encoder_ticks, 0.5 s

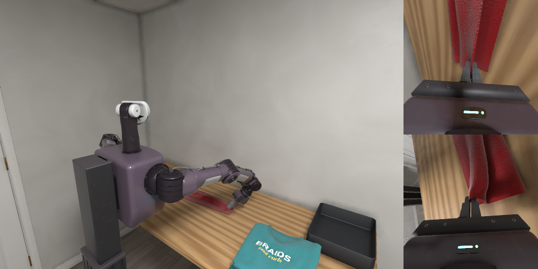R joints 87 10 -146 33 -32 84 -110, 584 -151 45, -42 52 -74, 84 -9 -54, 3. L joints 99 71 -124 109 -40 -24 -145, 527 350 46, 50 5 -86, -86 -10 -50, 3. Torso joints 712. Base. Camera -375 -772 779, 73 64 -24, 66 -75 0
3043,2167,386,2426,1679,3006,801,3,3177,2861,634,3287,1591,1772,401,3,712,0,0,2048

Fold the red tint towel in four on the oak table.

3084,2189,402,2462,1674,3000,790,0,3217,2833,669,3257,1489,1831,435,0,712,0,0,2048
